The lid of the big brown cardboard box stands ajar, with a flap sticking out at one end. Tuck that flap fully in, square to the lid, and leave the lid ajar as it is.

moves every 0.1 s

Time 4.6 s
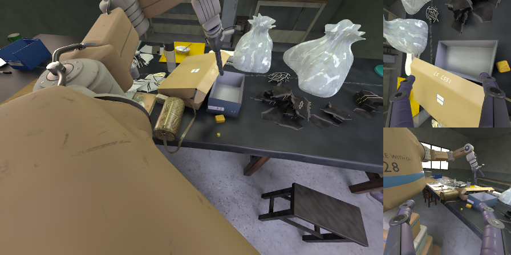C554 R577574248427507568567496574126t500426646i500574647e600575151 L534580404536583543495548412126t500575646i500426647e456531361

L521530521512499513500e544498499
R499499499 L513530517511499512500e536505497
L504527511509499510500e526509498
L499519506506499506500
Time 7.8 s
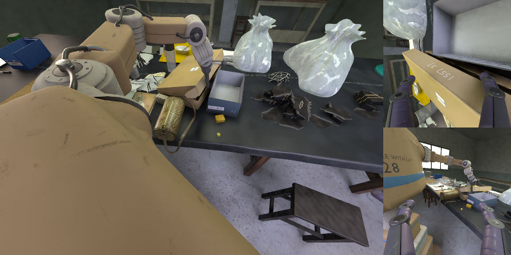C554 R577573248427507568567496574126t500426646i500574647e600575151 L522605417524574563490566426126t500575646i500426647e453539361

hold
hold
L506495496500501500500
L513490491499501499500
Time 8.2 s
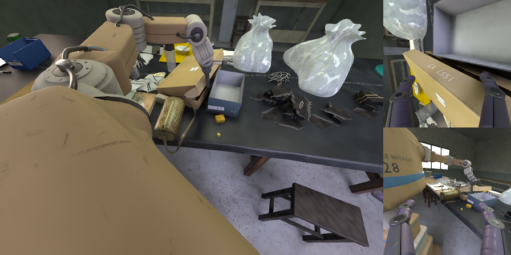C554 R577573248427507567567496574126t500426646i500574647e600575151 L524604416524574563490566426126t500575646i500426647e454539361

L516480483498501500500
L515471476497500501500
L511464471496500502500e520481501
L506461469496500502500e517476499
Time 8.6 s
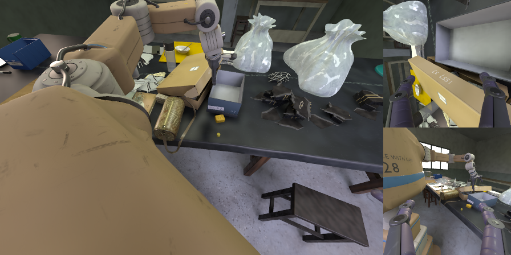C554 R577573248427507567567496574126t500426646i500574647e600575151 L529592406524577559488562423126t500575646i500426647e460535361

L501464471496500502500e510471497
L498471476e507470496
L497483486498499501500e504481497
L498493494e504491498
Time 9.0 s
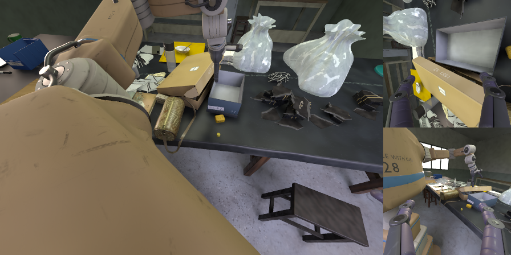C554 R577573248427507567567496574126t500426646i500574647e600575152 L529583398522579557488560421126t500575646i500426647e462524361

Le503499500
hold
hold
hold
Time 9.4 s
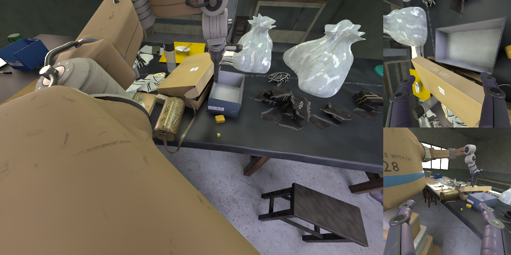C554 R577574248427507567567496574126t500426646i500574647e600575151 L529584398522580556488559420126t500575646i500426647e462524360

hold
hold
hold
L499498499
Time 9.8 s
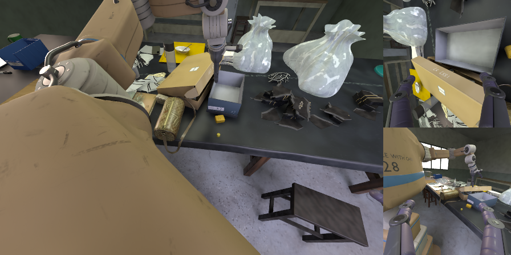C554 R577574248427507568567496574126t500426646i500574647e600575151 L529584398522580556488559420126t500575646i500426647e462524360

hold
hold
hold
hold
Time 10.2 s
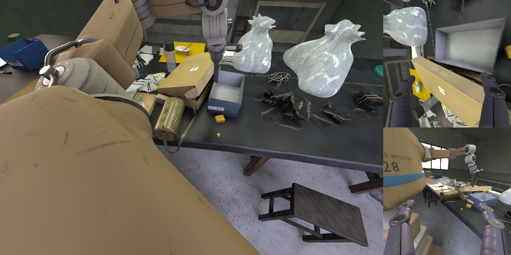C554 R577574248427507568567496574126t500426646i500574647e600575151 L529584398522580556488559420126t500575646i500426647e462524360

done
